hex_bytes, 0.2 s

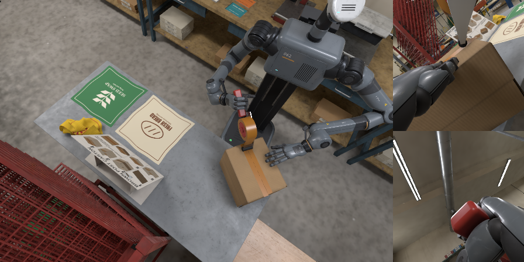R 323 908 591, 96 -27 -10, -25 -60 -76, 15, tips 16 3 122, 24 34 75, 6 34 76, -12 31 76. L 508 1132 386, -29 95 -11, 90 31 32, 28, tips 58 -103 73, 33 -143 97, 6 -153 101, -22 -145 97. Base. Camera 1299, 6 91 42, 100 -7 0

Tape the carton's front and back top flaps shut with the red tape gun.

7EE7EF7FD800800800E19800800800800800800800800800800800800800800800800800800DBC800800800800800800800800800800800800800800800
